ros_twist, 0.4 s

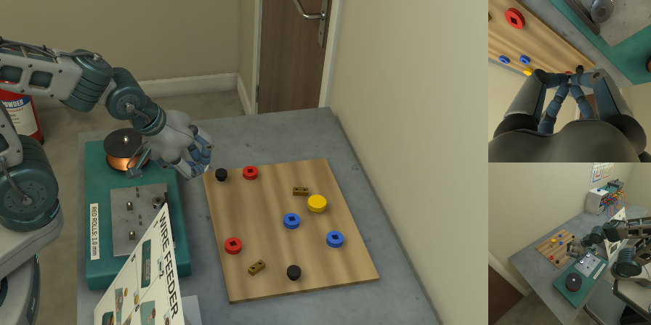R 509 206 135, 50 18 -85, 3 98 22, 12, tips 0 -15 157, 16 0 157, 0 15 157, -15 0 157. Base. Camera 397 -698 959, 17 72 -67, 98 -21 2

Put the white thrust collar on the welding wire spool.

twist: {linear: {x: -0.114, y: 0.099, z: 0.032}, angular: {x: -0.23, y: 0.18, z: 0.53}}
gripper: {position: 0.000}
thumb: {thumb_x: 0.000, thumb_y: 0.000, thumb_z: 0.000}
index: {index_x: 0.000, index_y: 0.000, index_z: 0.000}
middle: {middle_x: 0.000, middle_y: 0.000, middle_z: 0.000}
ring: {ring_x: 0.000, ring_y: 0.000, ring_z: 0.000}
cmd_vel: {linear: {x: 0.000, y: 0.000}, angular: {z: 0.000}}
